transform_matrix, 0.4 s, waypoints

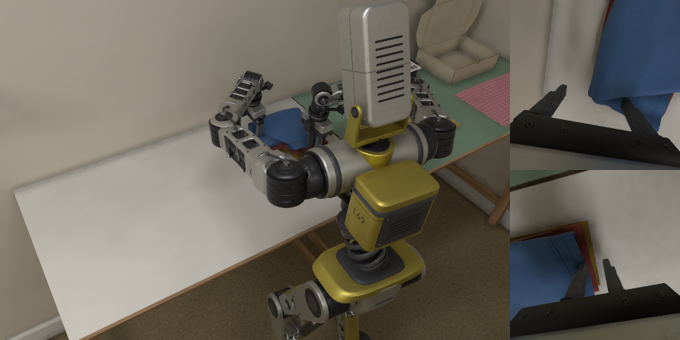R 428 -112 45, 0 0 -100, -99 -14 0, 30. L 606 46 58, 20 -10 -97, -97 -15 -19, 99. Base. Camera -638 659 1100, 66 -34 -67, -43 -90 4
right matrix: 0.142 -0.990 -0.001 0.428 -0.990 -0.142 0.003 -0.112 -0.003 0.000 -1.000 0.045; gripper: 0.030
left matrix: 0.130 -0.971 0.202 0.606 -0.983 -0.153 -0.099 0.046 0.127 -0.185 -0.974 0.058; gripper: 0.099
base: 0.000 0.000 0.000

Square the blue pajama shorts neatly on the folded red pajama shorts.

right matrix: 0.142 -0.990 0.011 0.431 -0.990 -0.142 0.002 -0.112 0.000 -0.011 -1.000 0.069
left matrix: 0.129 -0.969 0.209 0.606 -0.983 -0.153 -0.102 0.046 0.131 -0.193 -0.972 0.064; gripper: 0.095
